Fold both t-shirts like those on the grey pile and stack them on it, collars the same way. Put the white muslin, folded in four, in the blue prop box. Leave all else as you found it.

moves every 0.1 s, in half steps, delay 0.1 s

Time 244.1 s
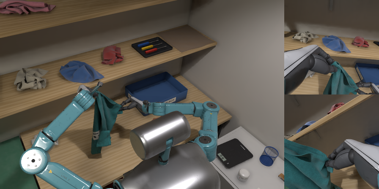C540 R479743510410536475474500596000t515539625i522550626m508549625e600738501 L450700487545569557579500439000t514460625i521448626m503451627e411698388

R527468510503490488500 L502498494499510502500
R527466510504490486500 L502500494499512502500
R526462507506490487500 L500502493496512502500
R527460505506488487500 L500502493498512503500
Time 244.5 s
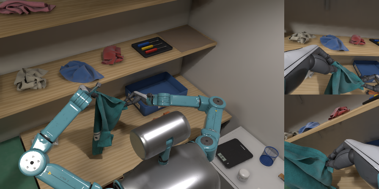C540 R485737511416545470467500594000t515539625i522550626m508549625e605729500 L450700485548570553574500433000t514460625i521448626m503451627e410699387

R527462503506488487500 L500502493499512502500
R527460503506488487500 L500502493499510502500
R525460502506488487500e509468494 L500502493497510501500
R523458501505488484500e508470495 L500502493496512502500
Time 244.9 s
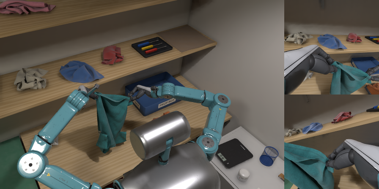C540 R491728512423554465458500591000t515539625i522550626m508549625e609722498 L451701483551572548568500427000t514460625i521448626m503451627e409700386

R520458498505488484500e498472499 L500502493498512503500
R518458497506488487500 L500502493499512502500
R517460496507490488500 L501504491499512502500
R515462495506490490500 L501504491498512503500
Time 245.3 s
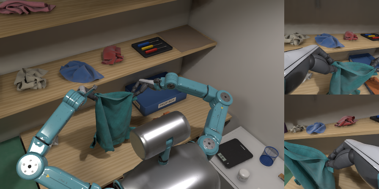C540 R496720511432563462451500587000t515539625i522550626m508550625e609716497 L451701482554573542562500421000t514460625i521448626m503451627e408701385

R510462495506490490500 L503502492498514503500
R510462495506490490500 L501500491499514502500
R511462493506490490500 L501500491499512502500
R510464492506492490500 L502502489499510502500
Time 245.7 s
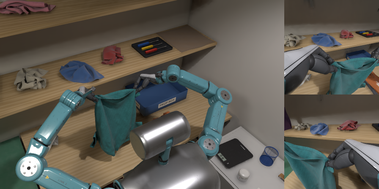C540 R499712510440569460445500583000t515539625i522550626m508550625e607712498 L451702479556575536554500416000t514460625i521448626m503451627e408703385

R510466492505492492500 L502504489499510502500
R507468493505492492500 L501502491499510502500
R504472493505494492500 L502500494498510503500
R504474493504494493500 L502502494499508502500
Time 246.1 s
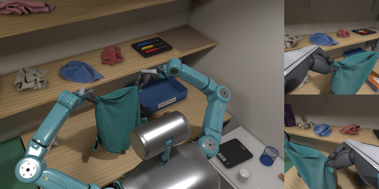C540 R501705509447575460440500580000t515539625i522550626m508550625e604708498 L451702477557576531547500412000t514460625i521448626m503451627e407704384

R503484495
L499500497
hold
hold
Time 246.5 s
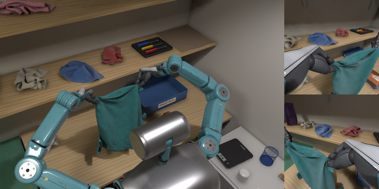C540 R502702508449576460438501579000t515539625i522550626m508550625e602705498 L452702476558576529545500411000t514460625i521448626m503451627e407705384

hold
hold
hold
hold
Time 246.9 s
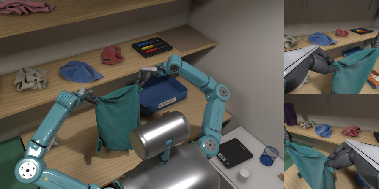C540 R502703508449576460438501579000t515539625i522550626m508550625e602705498 L452702476558576529545500411000t514460625i521448626m503451627e407704384

hold
hold
hold
hold
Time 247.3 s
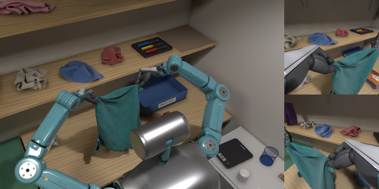C540 R502703508449576460438501579000t515539625i522550626m508550625e602705498 L452702476558576529545500411000t514460625i521448626m503451627e407704384

hold
hold
hold
hold
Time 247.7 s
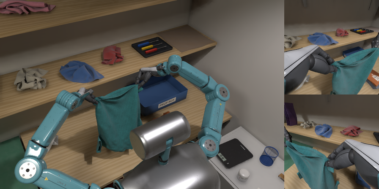C540 R502703508449576460438501579000t515539625i522550626m508550625e602705498 L452702476558576529545500411000t514460625i521448626m503451627e407704384

hold
hold
hold
hold
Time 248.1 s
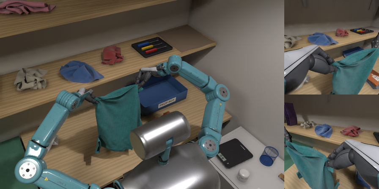C540 R502703508449576460438501579000t515539625i522550626m508550625e602705498 L452702476558576529545500411000t514460625i521448626m503451627e407704384

hold
hold
hold
hold
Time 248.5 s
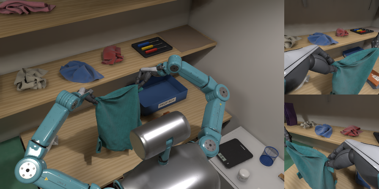C540 R502703508449576460438501579000t515539625i522550626m508550625e602705498 L452702476558576529545500411000t514460625i521448626m503451627e407704384

hold
hold
hold
hold
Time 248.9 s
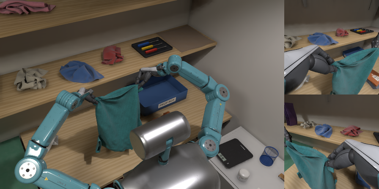C540 R502703508449576460438501579000t515539625i522550626m508550625e602705498 L452702476558576529545500411000t514460625i521448626m503451627e407704384

hold
hold
hold
hold
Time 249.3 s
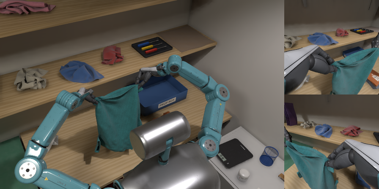C540 R502703508449576460438501579000t515539625i522550626m508550625e602705498 L452702476558576529545500411000t514460625i521448626m503451627e407704384

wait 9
R506502502501500498500 L506502499499502502500
R513502501 L511502498498502503500
R519502500504498498500 L515502498498502503500e505488503
R521502501 L517502499498502503500
R521502501502498497500e513498494 L517502499498502503500
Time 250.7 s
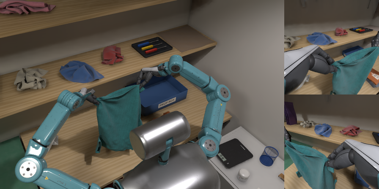C540 R504703508450577461438500579000t515539625i522550626m508550625e604706497 L454703476557577528544500410000t514460625i521448626m503451627e407703384

R522504499503496495500e517496492 L515504498498502503500
R523504501 L517504496498502506500
R525502502502498497500 L518504497498502506500
R525502502503498495500 L520504498498504503500
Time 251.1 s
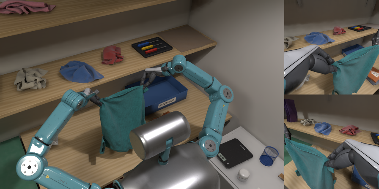C540 R509704508453579462437500577000t515539625i522550626m508550625e607706496 L457704476555580526543500410000t514460625i521448626m503451627e408702385

R523504501 L520504498498504503500
R521504501502498497500 L518502497498502503500
R521504501502498497500 L515502498498502503500
R519502503502498497500 L513502499498502503500
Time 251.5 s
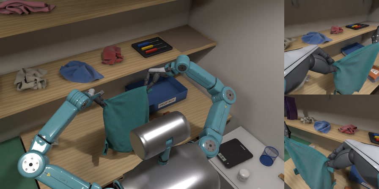C540 R514705509456581462436500577000t515539625i522550626m508550625e610707495 L461705475553582524541500409000t514460625i521448626m503451627e409700387

R515502502502498497500 L511502498
R509500501
L503500499
hold
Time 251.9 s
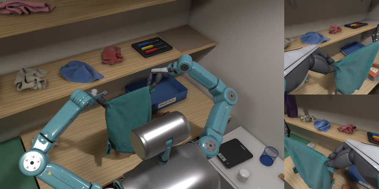C540 R517705509458583463435500576000t515539625i522550626m508550625e612707494 L463705475552583522540500408000t514460625i521448626m503451627e410700388

hold
hold
hold
hold
hold
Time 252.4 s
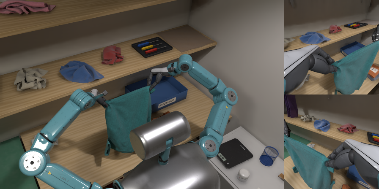C540 R517705509458583463435500576000t515539625i522550626m508550625e612707494 L464705475552583522540500408000t514460625i521448626m503451627e410700388

hold
hold
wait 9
R507506497502500501500 L506506499499502502500
R513512494503500499500 L514512497
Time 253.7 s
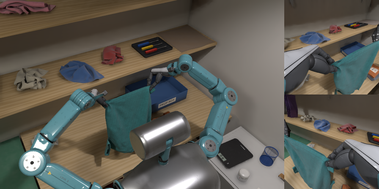C540 R517705509458583463435500576000t515539625i522550626m508550625e612707494 L464705475552583522540500408000t514460625i521448626m503451627e410700388

R518516495 L519516496501500503500
R518516495501500498500 L519516496501500503500
R517518496501498498500 L518518497498500503500
R515520498501498498500 L517520499498500503500
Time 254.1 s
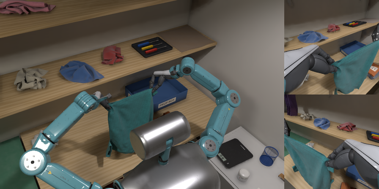C540 R521709508458584465435500576000t515539625i522550626m508550625e616710493 L467709474550584522540500408000t514460625i521448626m503451627e410700389

R515522498501500498500 L516520501
R514522500502500497500 L514522500499500502500
R512522500 L512524500500500504500
R509524501504500498500 L509524501
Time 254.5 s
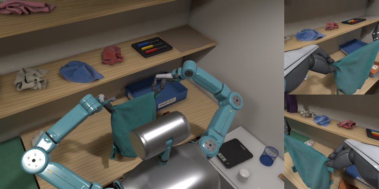C540 R524713507460585465435500576000t515539625i522550626m508550625e619712491 L471713474548585521540500408000t514460625i521448626m503451627e411700390

R507528504504500498500 L507526504498500503500
R504530505502500497500 L506528506498500503500e501502506
R504530509502500497500 L504532509498500503500e501502506
R502532511502500497500 L502532511498500503500
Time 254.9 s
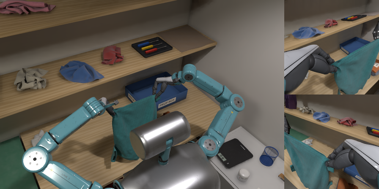C540 R525719508461586467435499576000t515539625i522550626m508550625e622714490 L472719475546586520540500408000t514460625i521448626m503451627e411701392

R501532510502500497500 L501532513498500503500
R498532511504500498500 L501532513500500504500
R496532514 L497532512
R494532513 L493532512
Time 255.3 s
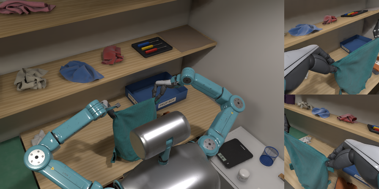C540 R525726511463588469435499576000t515539625i522550626m508550625e623716490 L472726477544588519540500408000t514460625i521448626m503451627e411703394

R489532514 L487532513
R484530514 L484532514
R481530514 L481530514
R480528513 L480528513
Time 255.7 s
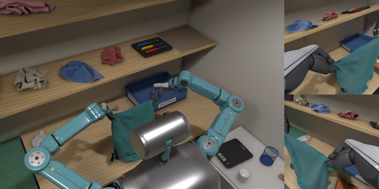C540 R523733514463588469435499576000t515539625i522550626m508550625e622718491 L469733480544588519540500408000t514460625i521448626m503451627e410707395

R479526510 L478526512
R479524510501500498500 L479524510499500502500
R477522507e484496511 L477522507
R473518505501500498500 L473518505501500503500
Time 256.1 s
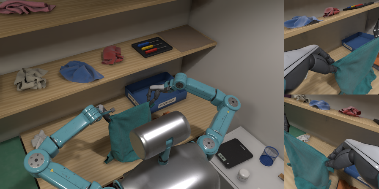C540 R518739516464588469435500576000t515539625i522550626m508550625e619719493 L465739483543588519540500408000t514460625i521448626m503451627e409711394

R470516502503500499500 L469516504501500503500
R466516502504500498500 L467516503498500503500
R466516502 L467516500
R465514499501500498500 L465514499499500502500
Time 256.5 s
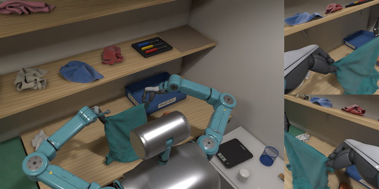C540 R511742517465589471434499575000t515539625i522550626m508550625e614719495 L458742483541589518540500408000t514460625i521448626m503451627e408713392

R465514499501500498500 L465514499499500502500
R467514500502500497500 L467514500
R468516501 L467514503500500504500e496502491
R468514501503500499500 L470514502e496502491
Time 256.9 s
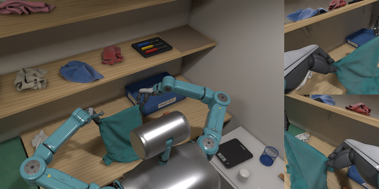C540 R504745517467590471434500575000t515539625i522550626m508550625e608719499 L451745483540590518540500408000t514460625i521448626m503451627e406716389

R470514502503500499500e475496510 L473514502e498502492
R472514503 L473514502499500502500e497506493
R473514502501500498500 L472514503498500503500
R475514503501500498500 L473514505
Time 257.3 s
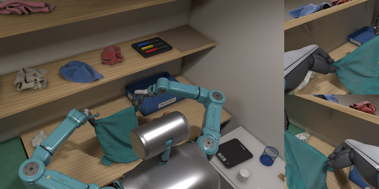C540 R498749517467590472434499575000t515539625i522550626m508550625e602718501 L445749484538591517540500408000t514460625i521448626m503451627e405716387

R475514503504500498500 L475514503499500502500
R476514501 L476514501499500502500
R477512502 L477514502
R479512503501502498500 L479512503501500503500
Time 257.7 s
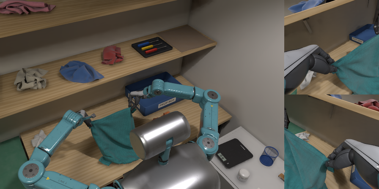C540 R493752518469591474434499575000t515539625i522550626m508550625e596719502 L439752484537591516540500408000t514460625i521448626m503451627e405718386

R479512503 L479510503
R480510502501500498500 L480510502499500502500
R480510502 L482510503499500502500
R483510501503500499500 L485510502
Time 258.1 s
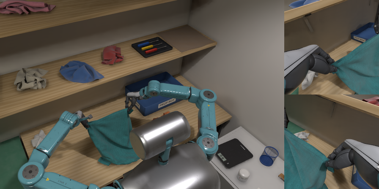C540 R488754519470592474435500576000t515539625i522550626m508550625e592719503 L435754485536592516540500408000t514460625i521448626m503451627e404719386

R490506501 L490506501
hold
hold
hold
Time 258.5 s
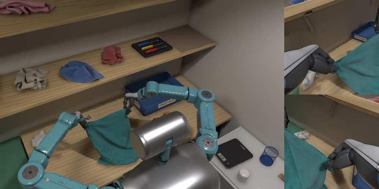C540 R486755519470592475435499576000t515539625i522550626m508550625e589720504 L433755485536592516540500408000t514460625i521448626m503451627e404720385

hold
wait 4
R500506507 L500506507499500502500
R501514513499500497500 L501514513
R504520517 L504520517499500502500
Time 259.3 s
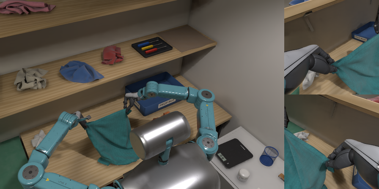C540 R486756519470592475435499576000t515539625i522550626m508550625e590720504 L433755486535592515540500408000t514460625i521448626m503451627e404720386

R503520518501498498500 L503522518499500502500
R503522521 L504524519499500502500
R502524520502500497500 L504524519498500503500
R503526521 L503526521
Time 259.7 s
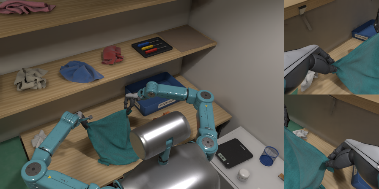C540 R487760523472593475434500575000t515539625i522550626m508550625e589722504 L434760490534593515540500408000t514460625i521448626m503451627e405722390

R503526521e497502501 L503526521501498503500
R503524521501500498500 L504524519501498503500
R503520518504500498500 L503520518
R502520515 L503518518499500502500
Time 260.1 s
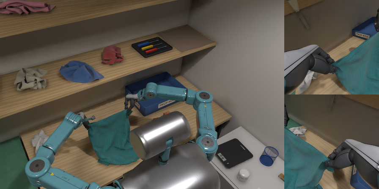C540 R488765528473593476434500575000t515539625i522550626m508550625e588723504 L434765494532594514540500409000t514460625i521448626m503451627e407724394

R501516513501500498500 L502516515
R502508508 L502510508e505496510
R501502503
hold
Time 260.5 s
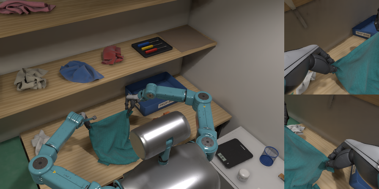C540 R488769530474594477434501575000t515539625i522550626m508550625e588724504 L435769497531594513540500408000t514460625i521448626m503451627e409725398

hold
hold
hold
hold
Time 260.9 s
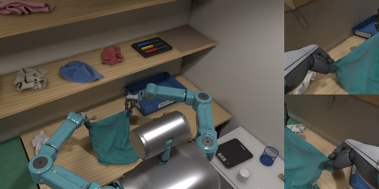C540 R488769530474594477434500575000t515539625i522550626m508550625e588724504 L435769497531594514540500409000t514460625i521448626m503451627e409724397

hold
B506495500
B517485500
B528475500
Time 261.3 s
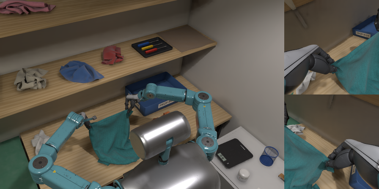C540 R488768531474594477434500575000t515539625i522550626m508550625e588724505 L435768497531594514540500409000t514460625i521448626m503451627e409724398

B534469500
B533469499
L499500497 B526476499
B514487500
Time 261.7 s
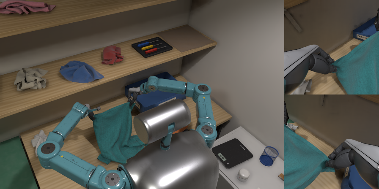C540 R492769550474594477434501576000t515539625i522550626m508550625e591724523 L438769517531594514540500408000t514460625i521448626m503451627e412724417

hold
R497496493
hold
hold
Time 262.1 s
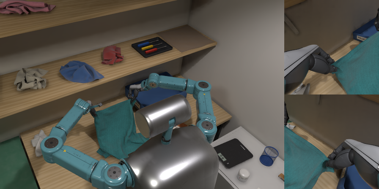C540 R492768554474594477434500575000t515539625i522550626m508550625e592724528 L439769521531594514540500409000t514460625i521448626m503451627e413724421

hold
hold
hold
hold
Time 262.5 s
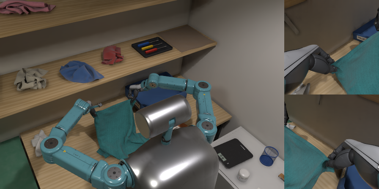C540 R492769554474594477434500576000t515539625i522550626m508550625e592724528 L439769521531594514540500408000t514460625i521448626m503451627e413724421

hold
hold
hold
R500498500 L500498500
